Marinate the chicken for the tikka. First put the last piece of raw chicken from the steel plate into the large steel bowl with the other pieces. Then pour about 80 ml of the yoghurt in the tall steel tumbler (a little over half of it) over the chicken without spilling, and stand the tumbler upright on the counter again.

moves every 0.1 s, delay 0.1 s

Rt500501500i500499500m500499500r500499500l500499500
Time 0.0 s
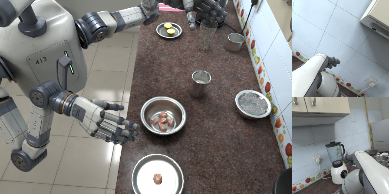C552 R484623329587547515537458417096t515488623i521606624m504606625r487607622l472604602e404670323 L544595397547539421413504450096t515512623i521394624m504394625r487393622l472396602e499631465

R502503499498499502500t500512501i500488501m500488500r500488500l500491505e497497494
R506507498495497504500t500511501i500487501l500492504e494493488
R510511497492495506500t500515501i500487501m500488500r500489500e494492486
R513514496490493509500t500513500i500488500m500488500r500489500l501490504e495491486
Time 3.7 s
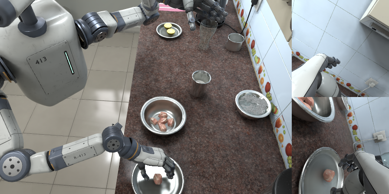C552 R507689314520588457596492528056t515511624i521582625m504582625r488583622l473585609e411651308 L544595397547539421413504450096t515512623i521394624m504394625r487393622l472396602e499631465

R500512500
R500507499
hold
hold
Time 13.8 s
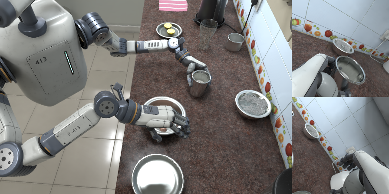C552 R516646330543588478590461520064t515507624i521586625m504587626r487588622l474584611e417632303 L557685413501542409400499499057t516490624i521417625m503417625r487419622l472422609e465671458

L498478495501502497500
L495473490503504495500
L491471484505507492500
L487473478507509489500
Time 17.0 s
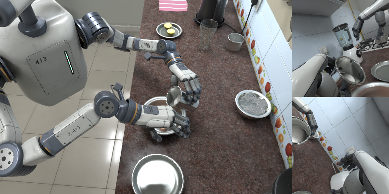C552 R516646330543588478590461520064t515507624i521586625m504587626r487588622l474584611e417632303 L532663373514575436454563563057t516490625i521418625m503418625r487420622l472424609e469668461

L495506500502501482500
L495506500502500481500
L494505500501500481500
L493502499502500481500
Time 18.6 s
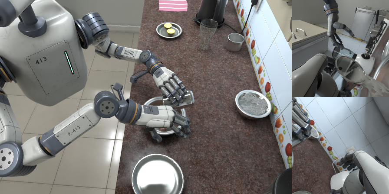C552 R516646330543588478590461520064t515507624i521586625m504587626r487588622l474584611e417632303 L526662373564548441510572569057t517490625i521418625m503418625r487420621l472424609e449672458

hold
hold
hold
hold
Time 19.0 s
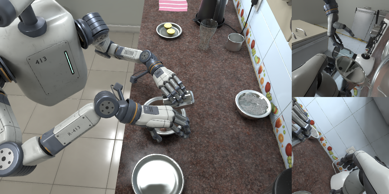C552 R516646330543588478590461520064t515507624i521586625m504587626r487588622l474584611e417632303 L526662373564548441510572569057t517490625i521418625m503418625r487420621l472424609e449672458

hold
hold
hold
hold
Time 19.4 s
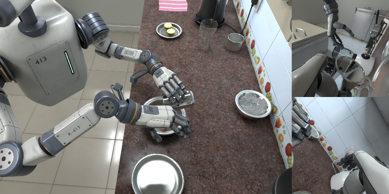C552 R516646330543588478590461520064t515507624i521586625m504587626r487588622l474584611e417632303 L526662373564548441510572569057t517490625i521418625m503418625r487420621l472424609e449672458

hold
L501501500500500502500
L503502500500500506500
L504503501499500510500
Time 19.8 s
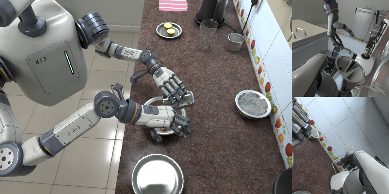C552 R516646330543588478590461520064t515507624i521586625m504587626r487588622l474584611e417632303 L527663373563550441508572569057t517490625i521418625m503418625r487420621l472424609e451672459

L505503501498500512500
L507504501498500515500
L507504501499500517500
L507503501499500518500
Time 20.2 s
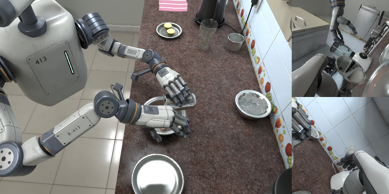C552 R516646330543588478590461520064t515507624i521586625m504587626r487588622l474584611e417632303 L529665373552560439493574567057t517490625i521418625m503418625r487420621l472424609e456671461

L507501501498499519500
L506498501498499519500
L505495501498500519500
L505493501498500519500
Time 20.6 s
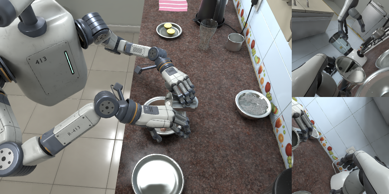C552 R516646330543588478590461520064t515507624i521586625m504587626r487588622l474584611e417632303 L531665373533571438473571565057t517490625i521418625m503418625r487420621l472424609e463669462

L505493501498500519500
L505493501498499518500
L505494501498498518500
L505495502498497518500
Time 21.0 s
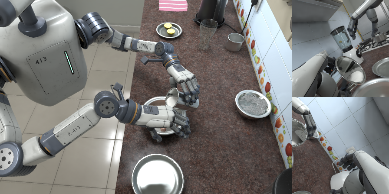C552 R516646330543588478590461520064t515507624i521586625m504587626r487588622l474584611e417632303 L532663373513575436454562563057t517490625i521418625m503418625r487420621l472424609e471666462

L505495504498496518500
L507495508496494517500
L510496512495493516500
L513499518495492515500
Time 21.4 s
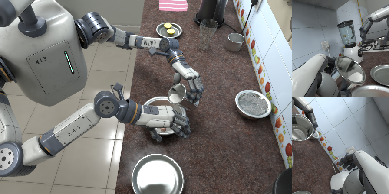C552 R516646330543588478590461520064t515507624i521586625m504587626r487588622l474584611e417632303 L535661376498573432434550556057t517490625i521418625m503418625r487420621l472424609e474664463

L517501524494491514500
L519505529494490514500
L520508531494490515500
L519510531494490514500
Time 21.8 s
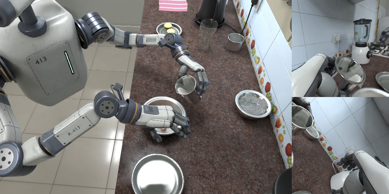C552 R516646330543588478590461520064t515507624i521586625m504587626r487588622l474584611e417632303 L542662386492566425418538542057t517490625i521418625m503418625r487420621l472424609e471665463

L519512532494489514500
L518514531494488513500
L517516530494488513500
L516519529495488513500
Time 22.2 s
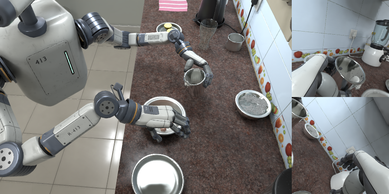C552 R516646330543588478590461520064t515507624i521586625m504587626r487588622l474584611e417632303 L550667400492556418406523524057t517490625i521418625m503418625r487420621l472424609e469666463

L514522526495488513500
L512525523495489511500
L509527519496490509500
L506525512498493506500
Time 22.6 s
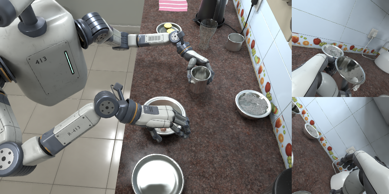C552 R516646330543588478590461520064t515507624i521586625m504587626r487588622l474584611e417632303 L556677411497548412400506507057t517490625i521418625m503418625r487420621l472424609e467667462

L503520506499497504500
L501513502
L500509500
L499505500500499500500
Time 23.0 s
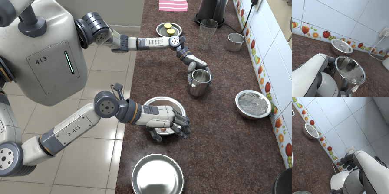C552 R516646330543588478590461520064t515507624i521586625m504587626r487588622l474584611e417632303 L557685413498546411400501502057t517490625i521418625m503418625r487420621l472424609e467669461

hold
L500501500
hold
hold
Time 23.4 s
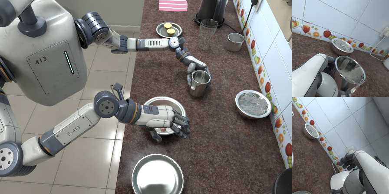C552 R516646330543588478590461520064t515507624i521586625m504587626r487588622l474584611e417632303 L557685413499546411400501501057t517490625i521418625m503418625r487420621l472424609e466669460

hold
hold
hold
hold
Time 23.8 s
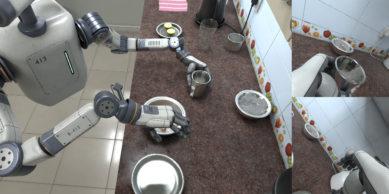C552 R516646330543588478590461520064t515507624i521586625m504587626r487588622l474584611e417632303 L557685413499546411400501501057t517490625i521418625m503418625r487420621l472424609e466669460

hold
hold
hold
hold
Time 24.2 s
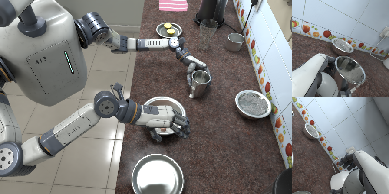C552 R516646330543588478590461520064t515507624i521586625m504587626r487588622l474584611e417632303 L557685413499546411400501501057t517490625i521418625m503418625r487420621l472424609e466669460

hold
hold
L500502500t501470494i500517498m501510498
L500503500t500488500i500506500m500504500r500501500
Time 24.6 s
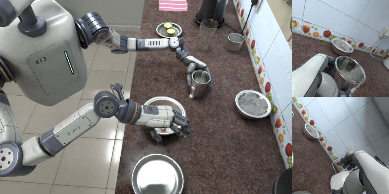C552 R516646330543588478590461520064t515507624i521586625m504587626r487588622l474584611e417632303 L557685413499546411400501501057t517490625i521418625m503418625r487420621l472424609e466669460

Lt500501500i500499500m500499500r500499500l500499500
Lt500503500i499497500m499497500r500497500l500497500
Lt500504500i499495500m500495500r500495500l500494500
Lt499514499i500484500m500485500r500484500l500482498
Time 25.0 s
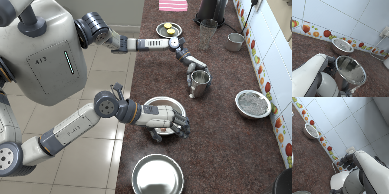C552 R516646330543588478590461520064t515507624i521586625m504587626r487588622l474584611e417632303 L557686413499547411400501501062t517493625i521416625m503416626r487418621l472422609e466669460

Lt498515499i500488500m501485500r500485500l500481497
R499500499 L500499501t498510500i500490500r500488500
R494499494500502500500 L501498507t499502500r500494500l500493497
R486499488500504500500 L501496515
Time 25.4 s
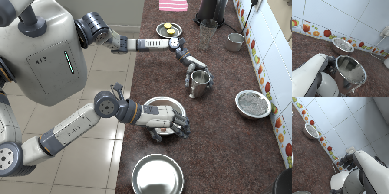C552 R516646330543588478590461520064t515507624i521586625m504587626r487588622l474584611e416632303 L557686414499546411400501501092t515508624i521401626m504401626r487402622l472404606e466669460

R477498481500506500500e479499488 L500492524499501500500
R471498476500507500500 L500486531
R468498473500508500500 L501479537498500501500
R468499472500509501500 L501473538
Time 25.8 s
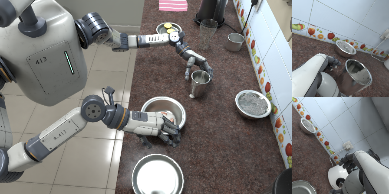C552 R505645321541587474591461512064t515507624i521586625m504587626r487588622l474584611e405632298 L558681425499545411400501502090t516506624i521401626m504400626r487400622l472400605e467665464

R468498473500509501500 L501471537498500501500
R470498475500508500500 L501473534
R476498479500507500500 L501479527499500500500
R482498484500505501500 L501484520499500500500
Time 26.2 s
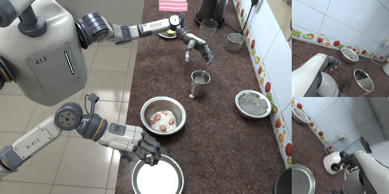C552 R492644309537587469592461500064t515507624i521586625m504587626r487588622l474584611e393633294 L558669440498543410400500502090t516506624i521401626m504400626r487400622l472400605e470659469

R491500492500503501500 L501492511
hold
R500500500
hold
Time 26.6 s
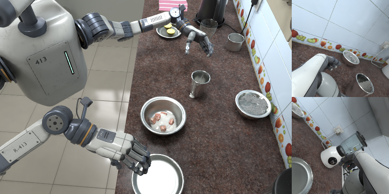C552 R488644306536588467592461496064t515507624i521586625m504587626r487588622l474584611e391633294 L558666444498542409400500502090t516506624i521401626m504400626r487400622l472400605e471658470

hold
hold
L500500500
hold
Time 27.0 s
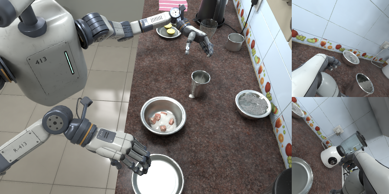C552 R488643306535588467592461496064t515507624i521586625m504587626r487588622l474584611e391632294 L558667444498542409400500502090t516506624i521401626m504400626r487400622l472400605e471658470

hold
hold
hold
hold
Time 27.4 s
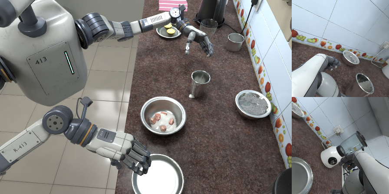C552 R488643306535588467592461496064t515507624i521586625m504587626r487588622l474584611e391632294 L558666444498542409400500502090t516506624i521401626m504400626r487400622l472400605e471658470

hold
hold
hold
hold
